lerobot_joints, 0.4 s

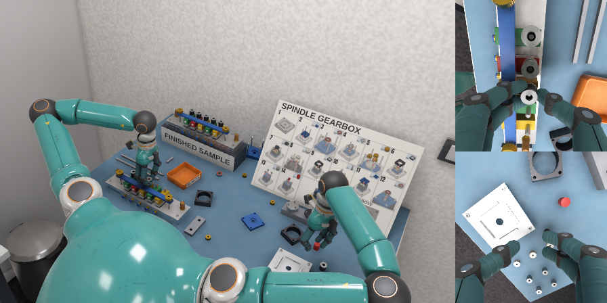R joints 136 102 -93 121 111 -92 75, 410 -330 114, 0 0 -100, 87 -49 0, 28, tips 0 -23 145, 12 22 147, -12 22 147. L joints 126 96 -82 134 -70 87 66, 371 253 83, 1 0 -100, 100 1 1, 10, tips 0 14 145, 12 -13 146, -12 -12 146. Torso joints 378. Base. Camera -378 -455 1014, 69 38 -62, 53 -85 7
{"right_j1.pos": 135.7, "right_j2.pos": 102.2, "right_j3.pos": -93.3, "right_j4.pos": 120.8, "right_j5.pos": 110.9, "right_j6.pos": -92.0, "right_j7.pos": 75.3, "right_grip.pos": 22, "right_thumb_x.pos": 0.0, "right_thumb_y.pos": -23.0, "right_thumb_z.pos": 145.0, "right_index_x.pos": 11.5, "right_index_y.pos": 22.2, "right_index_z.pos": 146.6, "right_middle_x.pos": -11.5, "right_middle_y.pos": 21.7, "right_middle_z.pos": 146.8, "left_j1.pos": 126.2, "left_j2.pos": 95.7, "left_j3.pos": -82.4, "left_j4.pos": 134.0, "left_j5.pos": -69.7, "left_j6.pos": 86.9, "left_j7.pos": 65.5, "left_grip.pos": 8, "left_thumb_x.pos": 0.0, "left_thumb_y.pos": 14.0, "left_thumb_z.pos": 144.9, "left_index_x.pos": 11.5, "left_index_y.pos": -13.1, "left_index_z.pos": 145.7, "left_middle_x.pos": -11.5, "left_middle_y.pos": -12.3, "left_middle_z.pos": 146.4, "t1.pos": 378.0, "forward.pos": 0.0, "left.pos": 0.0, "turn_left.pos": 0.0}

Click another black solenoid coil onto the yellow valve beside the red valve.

{"right_j1.pos": 135.7, "right_j2.pos": 102.1, "right_j3.pos": -93.3, "right_j4.pos": 120.7, "right_j5.pos": 110.9, "right_j6.pos": -92.0, "right_j7.pos": 75.2, "right_grip.pos": 23, "right_thumb_x.pos": 0.0, "right_thumb_y.pos": -22.3, "right_thumb_z.pos": 145.0, "right_index_x.pos": 11.5, "right_index_y.pos": 22.2, "right_index_z.pos": 146.2, "right_middle_x.pos": -11.5, "right_middle_y.pos": 22.1, "right_middle_z.pos": 146.0, "left_j1.pos": 125.0, "left_j2.pos": 95.5, "left_j3.pos": -82.9, "left_j4.pos": 134.4, "left_j5.pos": -71.0, "left_j6.pos": 85.8, "left_j7.pos": 65.7, "left_grip.pos": 0, "left_thumb_x.pos": 0.0, "left_thumb_y.pos": -7.1, "left_thumb_z.pos": 134.0, "left_index_x.pos": 11.5, "left_index_y.pos": 3.4, "left_index_z.pos": 138.6, "left_middle_x.pos": -11.5, "left_middle_y.pos": 5.0, "left_middle_z.pos": 139.1, "t1.pos": 377.8, "forward.pos": 0.0, "left.pos": -0.1, "turn_left.pos": 0.0}
